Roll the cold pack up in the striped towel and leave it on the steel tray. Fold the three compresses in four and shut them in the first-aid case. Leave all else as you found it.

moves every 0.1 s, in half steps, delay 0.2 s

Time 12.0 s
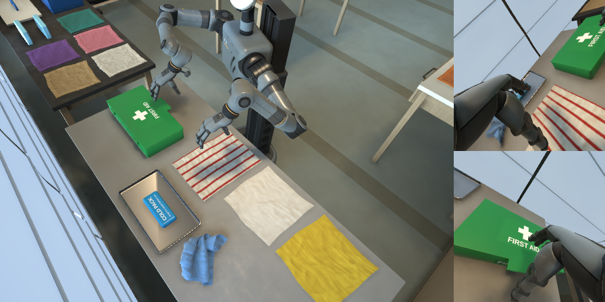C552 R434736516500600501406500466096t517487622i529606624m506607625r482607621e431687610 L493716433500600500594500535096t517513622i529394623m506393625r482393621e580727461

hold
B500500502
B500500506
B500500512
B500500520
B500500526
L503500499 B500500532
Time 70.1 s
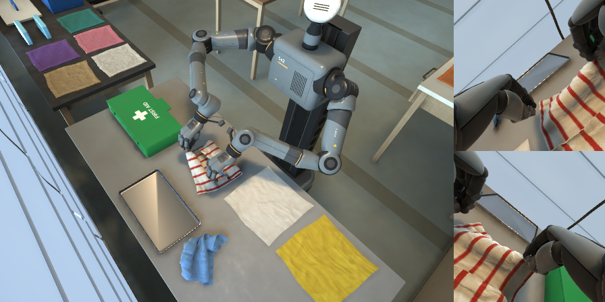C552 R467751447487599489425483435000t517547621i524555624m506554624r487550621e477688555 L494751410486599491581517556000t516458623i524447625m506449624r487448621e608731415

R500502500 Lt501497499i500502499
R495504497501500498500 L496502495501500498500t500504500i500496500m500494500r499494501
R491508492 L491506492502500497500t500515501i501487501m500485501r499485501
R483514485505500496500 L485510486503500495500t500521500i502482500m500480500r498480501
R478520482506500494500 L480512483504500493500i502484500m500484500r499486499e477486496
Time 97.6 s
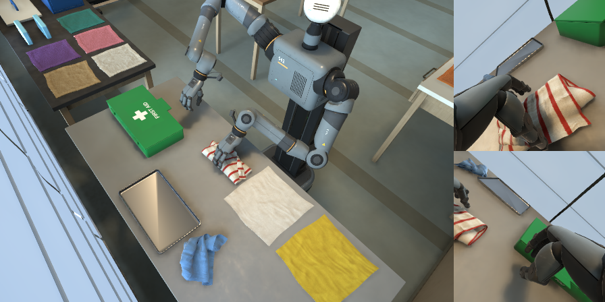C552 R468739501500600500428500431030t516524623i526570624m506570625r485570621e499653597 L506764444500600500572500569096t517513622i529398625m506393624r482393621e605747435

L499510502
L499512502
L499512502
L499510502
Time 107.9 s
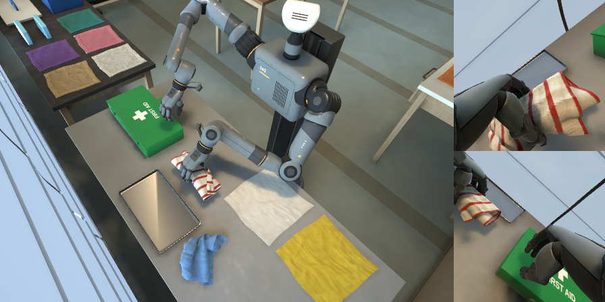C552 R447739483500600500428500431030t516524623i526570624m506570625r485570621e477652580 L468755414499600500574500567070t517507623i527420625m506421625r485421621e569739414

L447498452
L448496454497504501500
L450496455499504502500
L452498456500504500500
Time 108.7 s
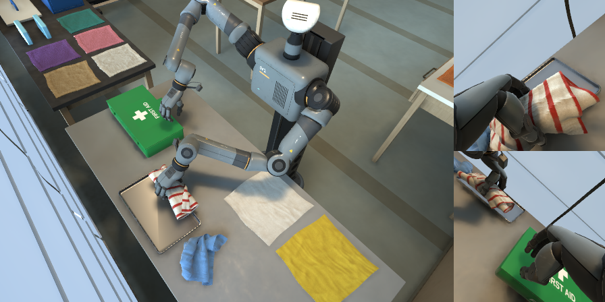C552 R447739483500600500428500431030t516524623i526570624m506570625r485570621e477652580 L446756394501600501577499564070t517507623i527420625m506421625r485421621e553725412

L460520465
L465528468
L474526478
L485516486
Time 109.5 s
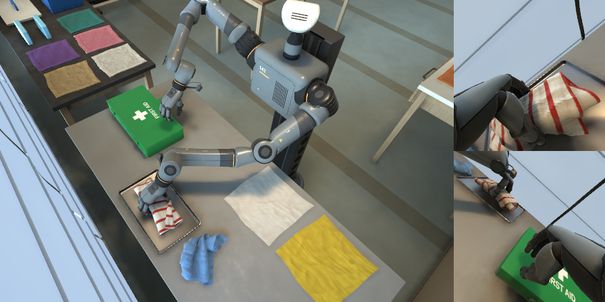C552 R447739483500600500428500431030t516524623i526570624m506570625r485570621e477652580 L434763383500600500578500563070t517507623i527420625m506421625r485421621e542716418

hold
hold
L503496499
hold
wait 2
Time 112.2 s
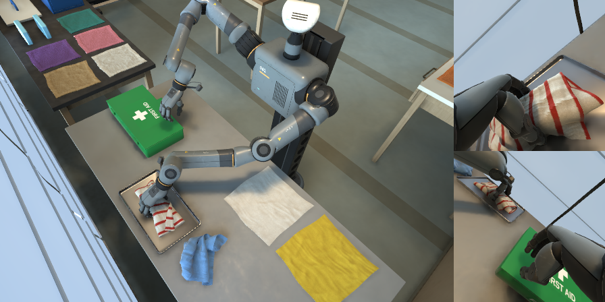C552 R447739483500600500428500431030t516524623i526570624m506570625r485570621e477652580 L434768384500600500578499562070t517507623i527420625m506421625r485421621e541716420

Lt500505499i502476499m500475500r498475500
L504500500t500510498i502477497m500475499r498477499
L502500501t500511497m500485498
L502500501t500505499m500495499
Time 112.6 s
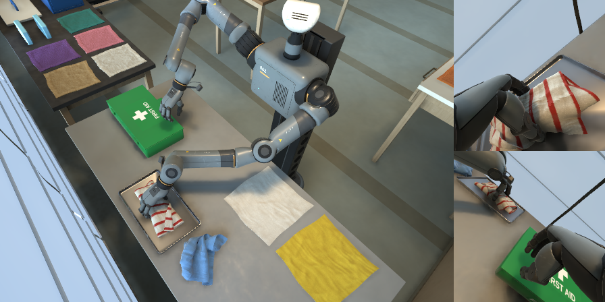C552 R447739483500600500428500431030t516524623i526570624m506570625r485570621e477652580 L434768384500600500578500562094t517509623i529399625m506398626r483398622e542717419

Li500499500
hold
Lt500499500
hold
hold
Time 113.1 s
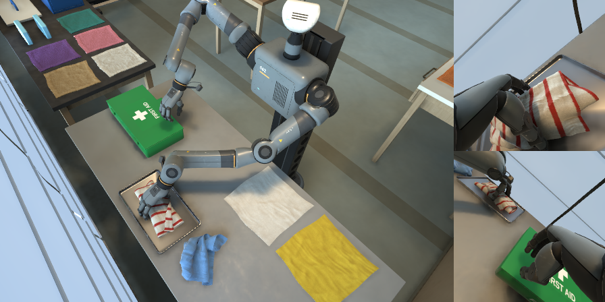C552 R447739483500600500428500431030t516524623i526570624m506570625r485570621e477652580 L435768384500600501578499562096t517514622i529394623m506393624r482393621e542717419

hold
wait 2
L500490500
L500478500
L503460499497498501500
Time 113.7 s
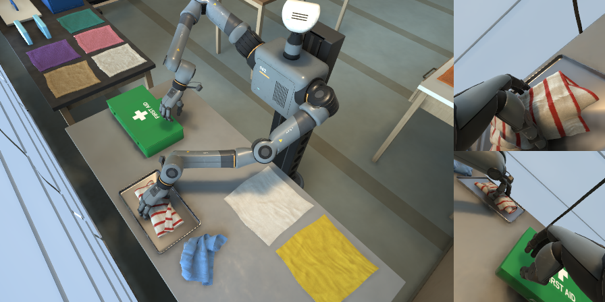C552 R447739483500600500428500431030t516524623i526570624m506570625r485570621e477652580 L435768384500600501578499562096t517513621i529394623m506393624r482393621e542717419

L504448500
L514442499
L526442499
L545448499
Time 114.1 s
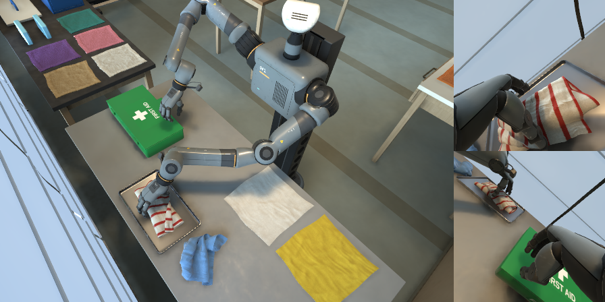C552 R447739483500600500428500431030t516524623i526570624m506570625r485570621e477652580 L435759384500600499578501563096t517513621i529394623m506393624r482393621e544717415

L562456497
L569468494
L567480493
L567486493
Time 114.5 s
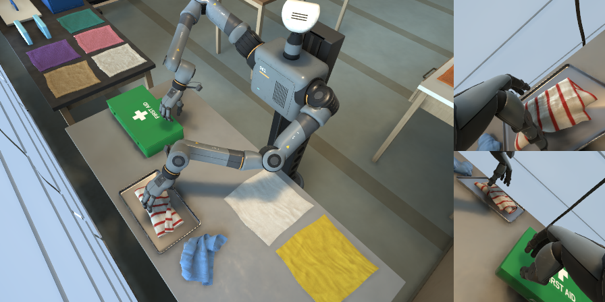C552 R447739483500600500428500431030t516524623i526570624m506570625r485570621e477652580 L447747384499600499578501563096t517513621i529394623m506393624r482393621e554723409

L568488491e555524477
L569492489e557522478
L571494486
L569496485
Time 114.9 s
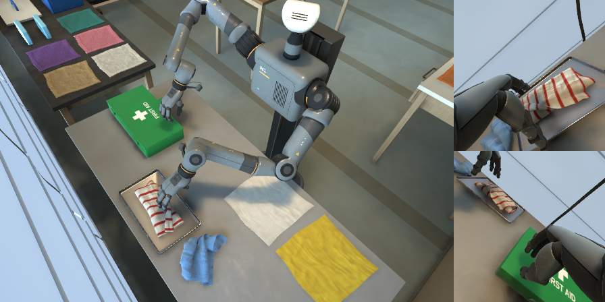C552 R447739483500600500428500431030t516524623i526570624m506570625r485570621e477653580 L460745382500600499578501563096t517513621i529394623m506393624r482393621e566729404

L563498488
L546500490
L527498493
L514500496
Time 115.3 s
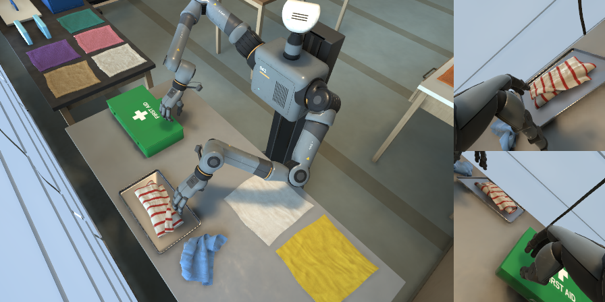C552 R447739483500600500428500431030t516524623i526570624m506570625r485570621e477653580 L474744379500600499578501563096t517513621i529394623m506393625r482393621e577733402

hold
hold
hold
hold
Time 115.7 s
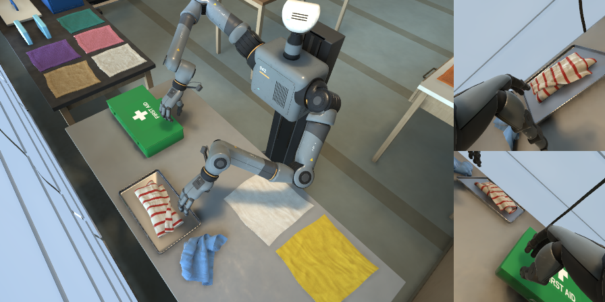C552 R447739483500600500428500431030t516524623i526570624m506570625r485570621e477653580 L477744379500600500578500563096t517513621i529394623m506393624r482393621e578733402

hold
hold
L498500499
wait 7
R504502498498502499500
R507502495496504495500
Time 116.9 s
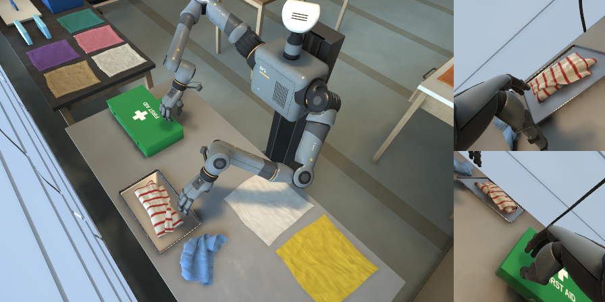C552 R447739483500600500428500431030t516524623i526570624m506570625r485570621e477653580 L476744379500600500578500563096t517513621i529394623m506393624r482393621e578733402

R510504492493506491500
R512506488492508490500
R515506486489510487500
R522508483487510483500e494508499
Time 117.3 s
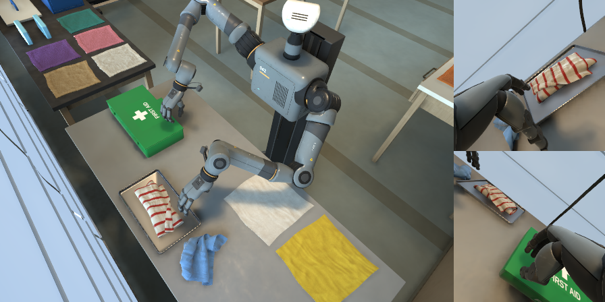C552 R449740481505600495425501434030t516524623i526570624m506570625r485570621e477652579 L476744379500600500578500563096t517513621i529394623m506393624r482393621e578733402

R525508482486514480500e492512498
R527508478484516479500e491510495
R529508475482518475500e491508495
R532510473479520472500e490510494
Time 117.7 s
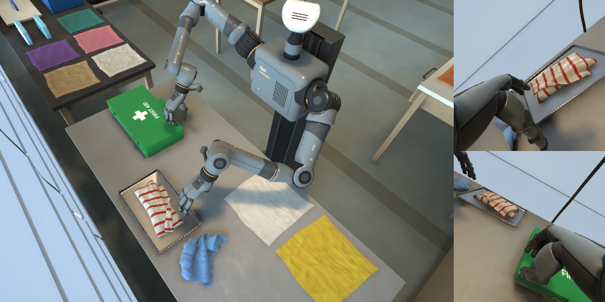C552 R455741477518597484419505441030t516524623i526570624m506570625r485570621e475654578 L476744379500600500578500563096t517513621i529394623m506393624r482393621e578733402

R535508472480522467500e490512494
R538508471479524465500e490514494
R539506469478526462500e489516496
R540504468476528458500e488518493
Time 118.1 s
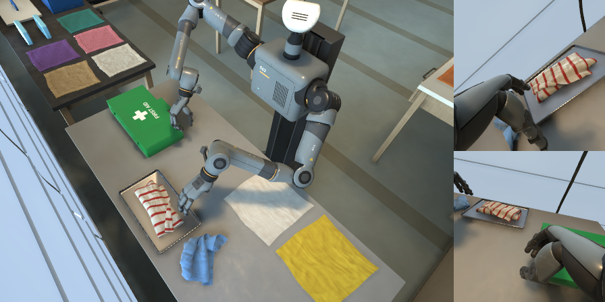C552 R464743469538585462412520456030t516524623i526570624m506570625r485570621e473656577 L476744379500600500578500563096t517513621i529394623m506393624r482393621e578733402

R540502468476530454500e488518493
R540500468478532450500e487522495
R539498469478536447500e488526493
R538496471478538443500e489528498
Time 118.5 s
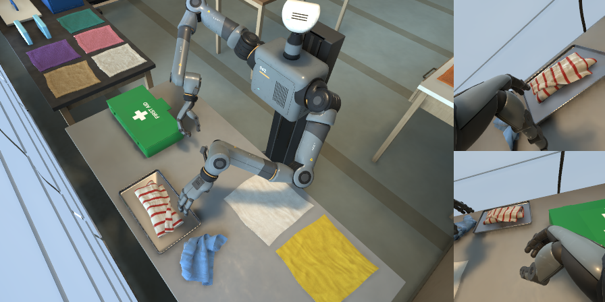C552 R473742461552560439415545471030t516524623i526570624m506570625r485570621e470661575 L476744379500600500578500563096t517513621i529394623m506393624r482393621e578733402

R535492472478538438500e490530501
R531492474477540436500e491534504
R526490476478542431500e492538502
R522488478480542428500e494540503
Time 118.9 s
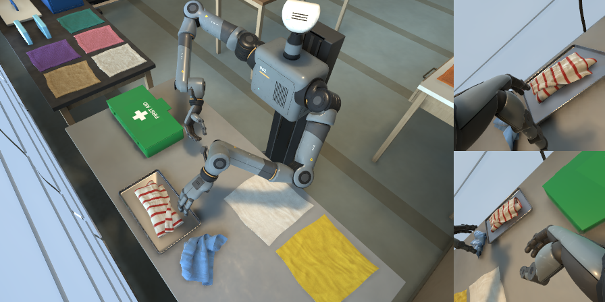C552 R481740454549523416437576484030t516524623i526570624m506570625r485570621e468667575 L476744379500600500578500563096t517513621i529394623m506393624r482393621e578733402

R516488481479544425500e494540506
R508488486480544423500e498542511
R503490490481544422500
R498490496480544419500
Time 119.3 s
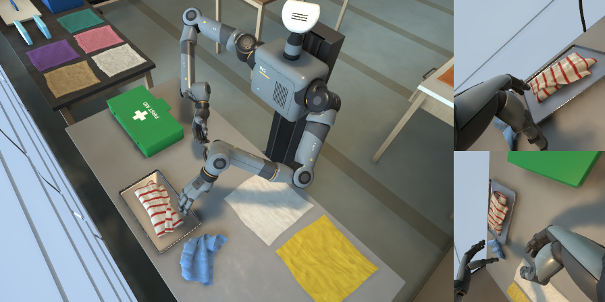C552 R482736450526491404477596485030t516524623i526570624m506570625r485570621e467676576 L476744379500600500578500563096t517513621i529394623m506393624r482393621e578733402

R492492502479544418500
R487496506479544418500e512544519 Le500498500
R482498510479544418500e516544524
R476500516478544415500e522544527
